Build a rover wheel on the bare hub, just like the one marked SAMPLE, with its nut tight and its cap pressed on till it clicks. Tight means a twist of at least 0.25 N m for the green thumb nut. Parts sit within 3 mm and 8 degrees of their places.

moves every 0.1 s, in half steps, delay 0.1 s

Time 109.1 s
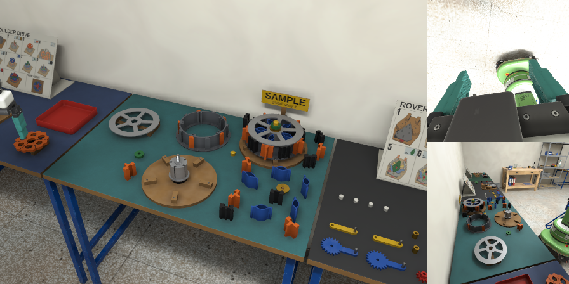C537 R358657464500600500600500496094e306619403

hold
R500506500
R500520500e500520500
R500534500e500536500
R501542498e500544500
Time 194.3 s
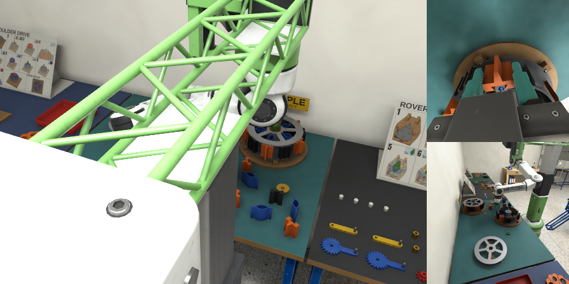C537 R495725529500600499553499416045e446648464

R500518500
R500510500
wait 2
R500502500
R500500500500500500510
R500500500500500500509
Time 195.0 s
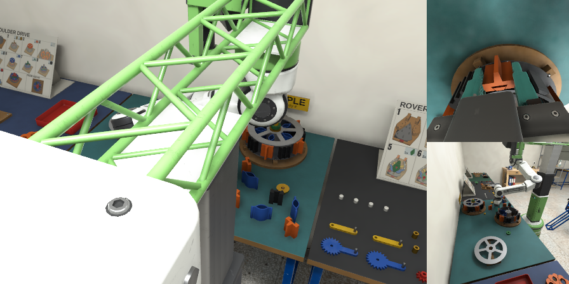C537 R495728529500600500553500415045e446650465

hold
hold
hold
hold
hold
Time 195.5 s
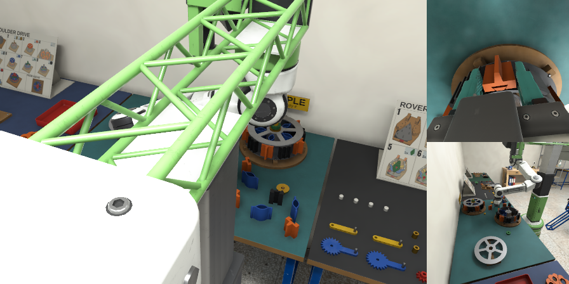C537 R495729529500600500553500415054e446650465

hold
R500486500
R500470500
R500458500
R503454499500502500500
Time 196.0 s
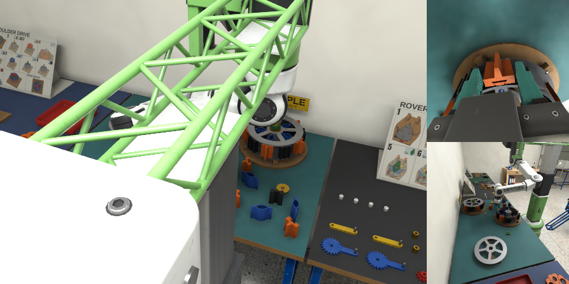C537 R495725529500600500553500415054e446648465

R513468499500504500500
R529486500500508500505
R555498496500516500500
R579500493500526500500
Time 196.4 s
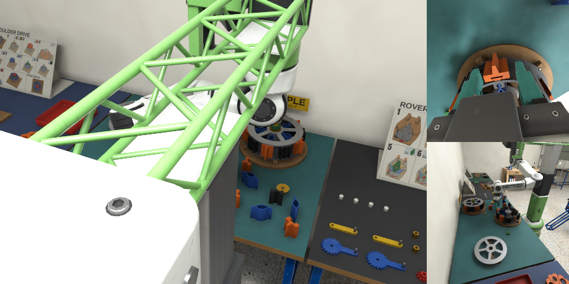C537 R501719528500600500548500412057e446646468

R604502492500532500500
R613504493500534500500
R605518493500532500500
R591532493500528500500
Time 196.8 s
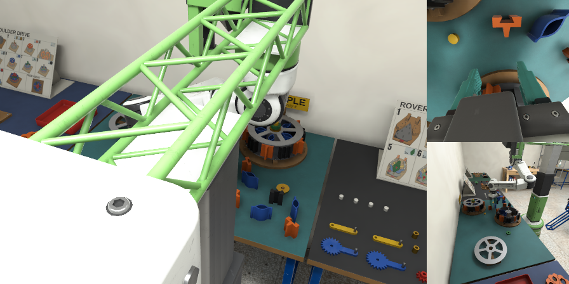C537 R523721527500600500526500403059e453650484

R565534495500520500500
R541526496500512500500e523514530
R518512498
R506504499501502498500
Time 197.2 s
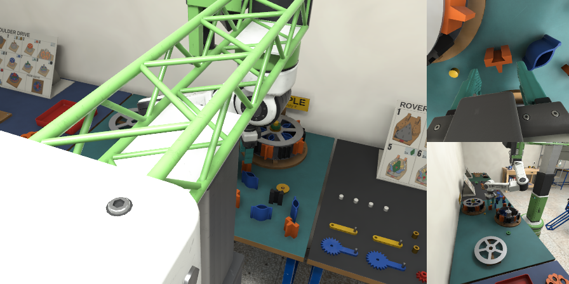C537 R533726526500600500516500401059e459654491

hold
R500498500
hold
hold
hold
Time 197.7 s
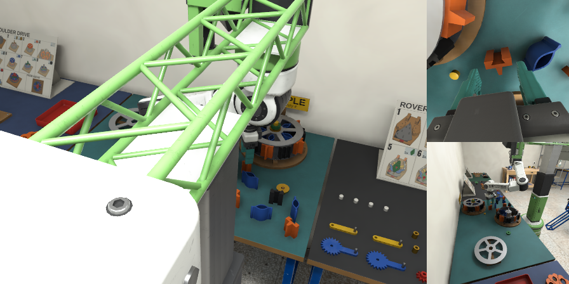C537 R533726526500600500515500401059e459654491

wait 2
R501508498
R501518498
R501534498
R500544500
R500540500
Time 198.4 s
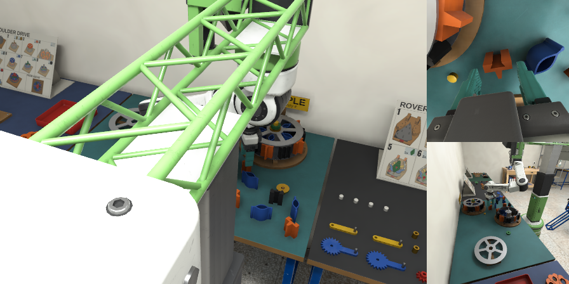C537 R533732526500600500515500401059e460657490

R500526500500500500474
R500512500
R500506500
hold
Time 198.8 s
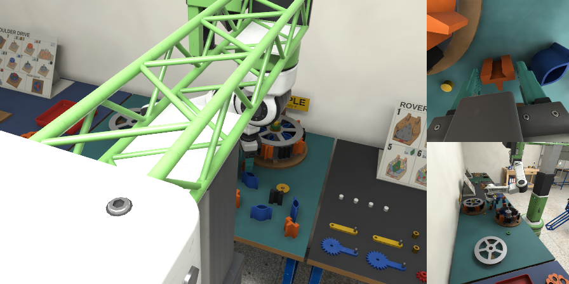C537 R533737526500600500515500401052e461659489

hold
hold
hold
hold
R500484500
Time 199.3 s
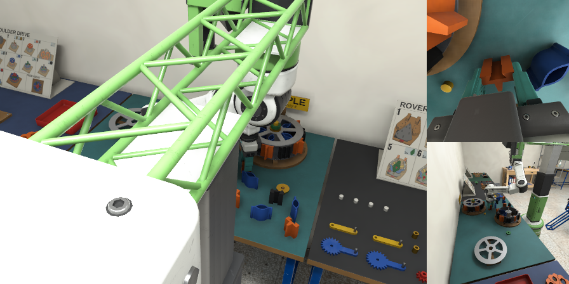C537 R533737526500600500515500401045e461659489

R498464499
R488436492500496500500
R474414485500488500500
R447404472500478500500
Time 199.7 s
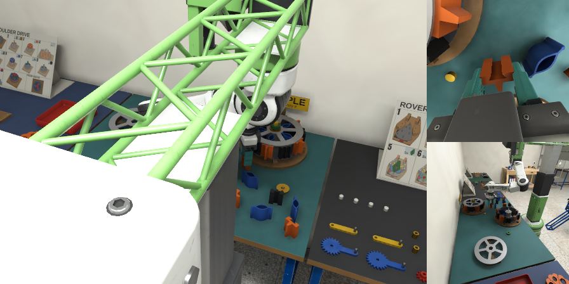C537 R530725524500600501519500402045e457653488

R424408459499470502500
R403430448499462502500
R393458441498456499500
R388480438498452499500
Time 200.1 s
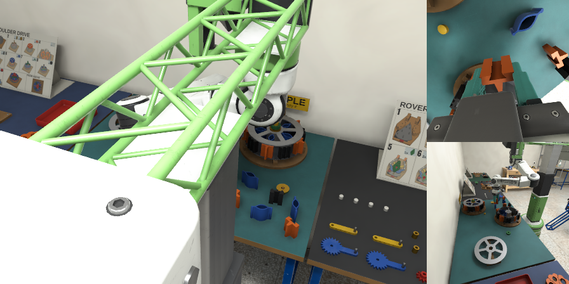C537 R514710516500600501540501408045e447645474

R385494438500452500500
R387500439500454500500
R387500439500454500500
R388500438499454502500
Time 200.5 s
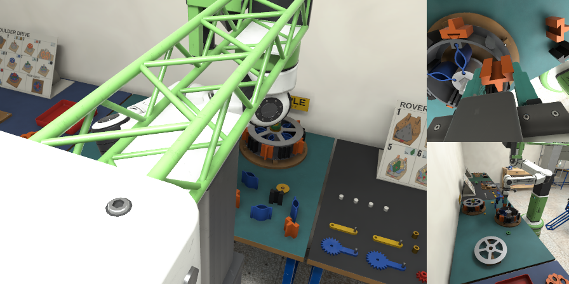C537 R487709502501600501572500431045e442638433

R387500439499454502500
R398504444500458500500
R409508452500464500500
R435514464500474500500
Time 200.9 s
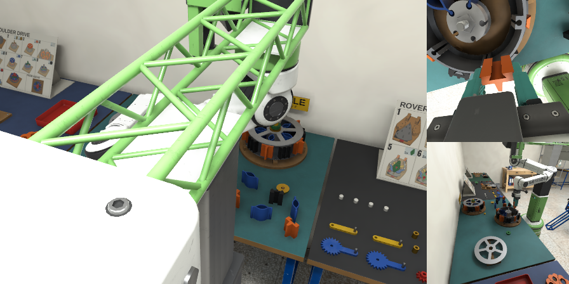C537 R465710490500600501590500456045e447634411

R459518478500484500500
R482514491500492500500
hold
hold
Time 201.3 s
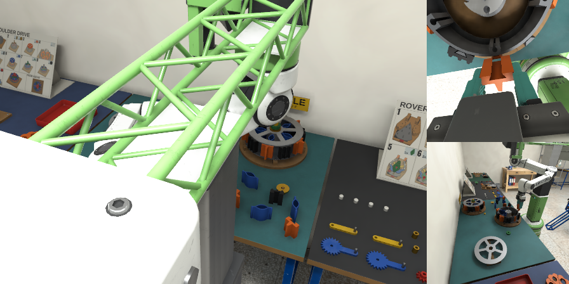C537 R460713487500600501593500463045e449635407

hold
R499504502
R499510502
R499512502
R500510500
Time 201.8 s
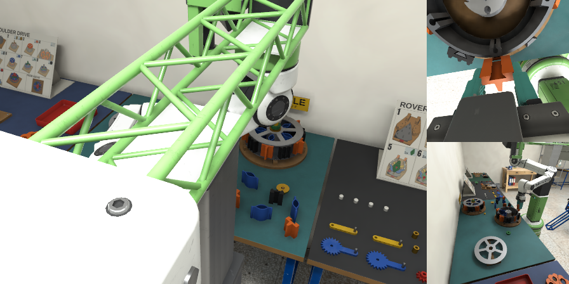C537 R460714487501600501593500463045e449636407

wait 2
R500500500
R501498498
R501500498
R498504499500502500500
R500506500
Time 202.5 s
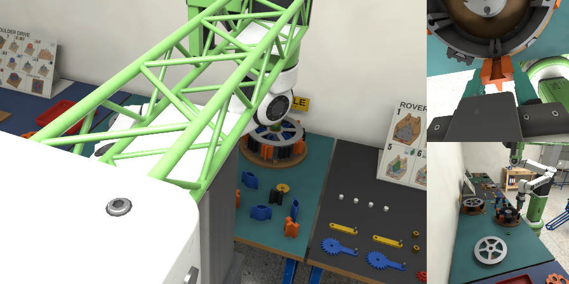C537 R460714487500600501593500463045e449636407

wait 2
R500500500
R500498500
R500500500
R500504500
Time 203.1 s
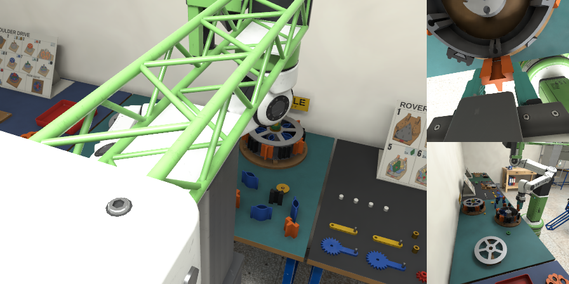C537 R460714487500600501592500462045e449636407

R500506500
hold
hold
R500494500
R500490500
